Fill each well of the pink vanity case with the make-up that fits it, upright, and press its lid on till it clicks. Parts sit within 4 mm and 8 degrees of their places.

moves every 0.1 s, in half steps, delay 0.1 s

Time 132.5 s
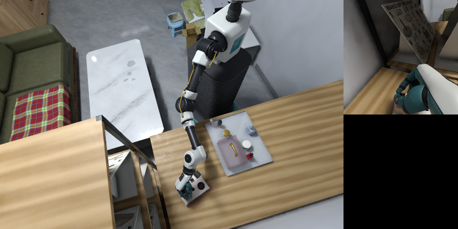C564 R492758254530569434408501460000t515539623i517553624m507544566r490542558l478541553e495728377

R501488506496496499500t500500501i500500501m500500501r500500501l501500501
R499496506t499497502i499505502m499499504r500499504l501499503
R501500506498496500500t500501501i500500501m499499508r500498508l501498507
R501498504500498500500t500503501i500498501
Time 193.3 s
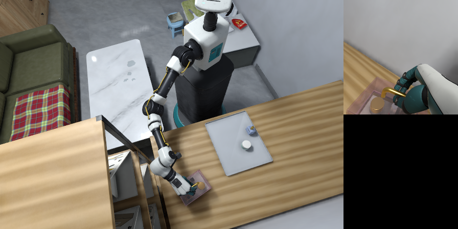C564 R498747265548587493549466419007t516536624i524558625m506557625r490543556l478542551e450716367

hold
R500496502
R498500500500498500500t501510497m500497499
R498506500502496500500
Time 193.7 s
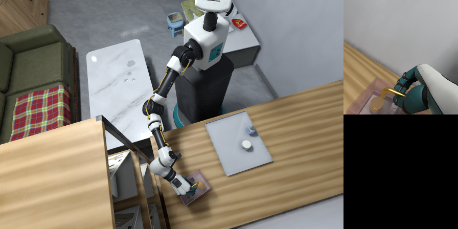C564 R498748265548587493549467420007t516536624i524558625m506557625r490543556l478542551e450716367

R500508502
R503508503
R501506504
R499506504
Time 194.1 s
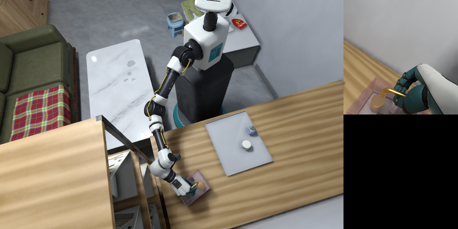C564 R498750265549587495550467420007t515536624i524558625m506557625r490543556l478542551e452717366

R499508504
R501496504
hold
hold
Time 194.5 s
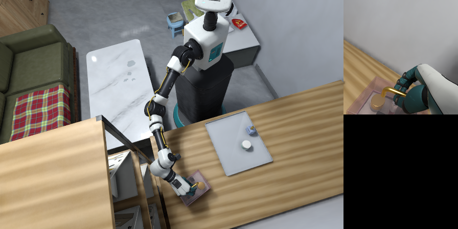C564 R498750265549587495550467420006t516537624i524559625m506558625r490543556l478542551e452718366

hold
hold
hold
hold
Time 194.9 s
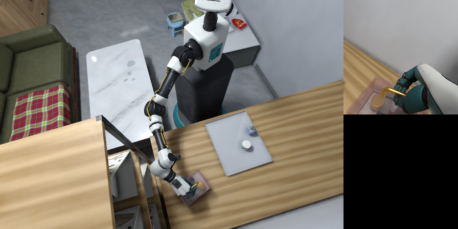C564 R498750265549587495550467420006t516537624i524559625m506557625r490543556l478542551e452718366

R499492504
R499490504
R501488504500504500500
R501490504502508500500
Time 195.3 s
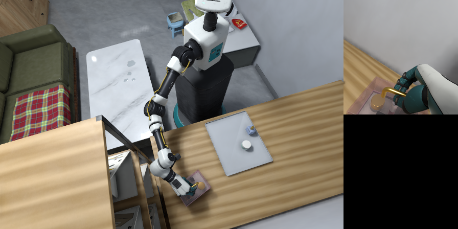C564 R498749265549587494550467420006t516537624i524559625m506557625r490543556l478542551e451717366

R501496504
R501502504500504500500
R501506504
R501508504
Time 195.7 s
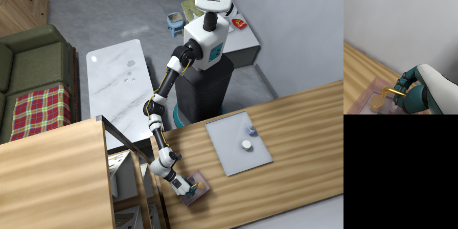C564 R498750265548587493547468418006t516537624i524559625m506558625r490543556l478542551e451718367

R501508504
hold
hold
hold
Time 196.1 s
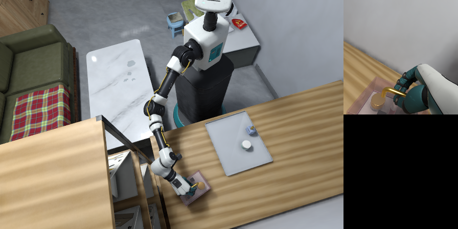C564 R498752265548587493547468418006t516537624i524559625m506557625r490543556l478542551e451718367

hold
R505502503
R507508502
R511514501
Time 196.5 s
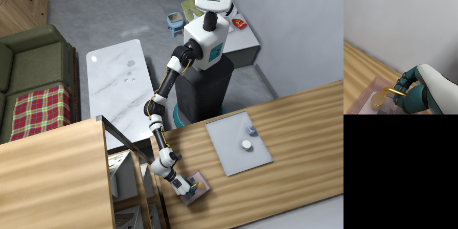C564 R498752265548587493547467418005t516537624i524558625m506556624r490543556l478542551e452719367

R511520501
R509522502t500506498i499494498m500498499
R503520503t500502500
R500526506t500503499i500499500
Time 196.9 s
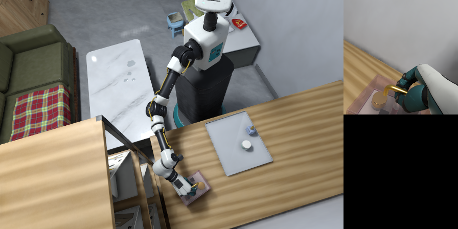C564 R500756265549587493547467418000t516543622i523554624m506554623r490543556l478542551e454721367

R498534507
R500534506
R501530504
R503520503
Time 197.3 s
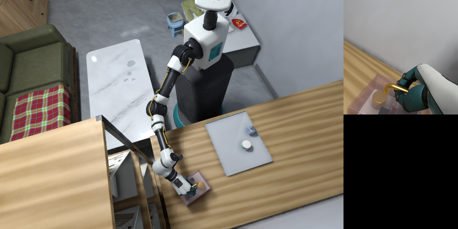C564 R499756265549587491547465419000t517545621i523555625m507556622r490543556l478542551e454721367

R502508501
R504496501
R504486501
R505486503
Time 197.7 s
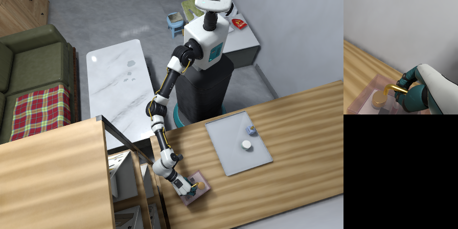C564 R499756265548587493547467418000t516543622i523554624m506554623r490543556l478542551e453721367

Rt500501500m500500501
Rt500503499m500500501
R501490504t501504499i500498500m500499500
Rt501505498
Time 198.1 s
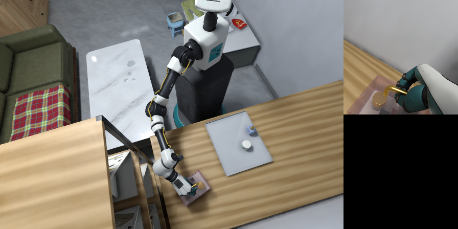C564 R500755265548587493547468418000t515541623i523553624m506553624r490543556l478542551e453720367

hold
Rt501506498i499498499
Rm500499500
hold
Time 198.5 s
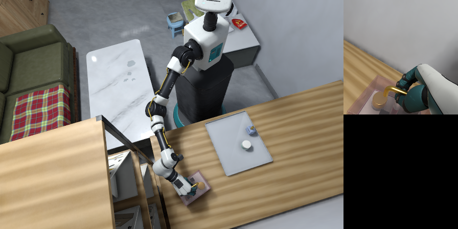C564 R500755265548587493547468418000t514541623i523553624m506553624r490543556l478542551e453720367

Rt501503499i500499500
R501494504t501500500i501500500m500501500
R501496504t500498500i501502500m500503500
Rt500496500i500505500m500505500
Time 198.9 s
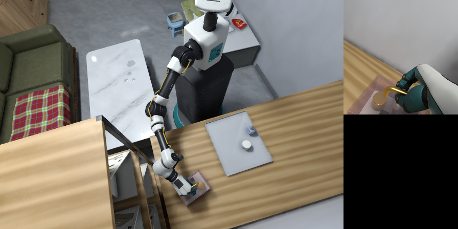C564 R500755265548587493547467418000t514540623i523553624m506553624r490543556l478542551e453720367

R499496504t500488501i500513501m500512501r500499502l500499501
R499494504t501483501i500515501m500514501r500497503l500500503
R497488503t501486501r500498506l500499503
R491476504t501488501i500506500m500506501r500499504l501498506
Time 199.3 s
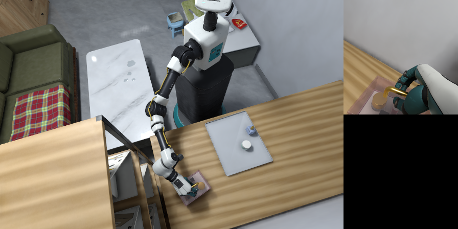C564 R499754265548587493547468418028t515526624i524569625m506568625r490540560l478541554e453720367

R487460507t500491501m500503501r500500503
R488444511t500497500i500501500r500500502l500500503
R501434520t500501500r500500502l500500502
R522430529t500503500r500500502
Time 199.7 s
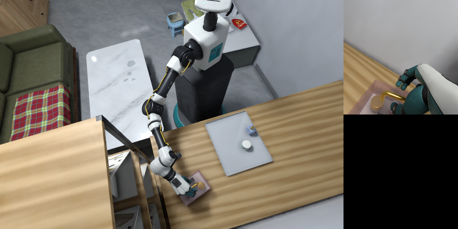C564 R498745266548587493547468418034t515521624i523570625m506570625r490541563l478540558e447714368

R541430539r500500502
R554434542r500500502
R554442540r500500502l501499501
R543456532
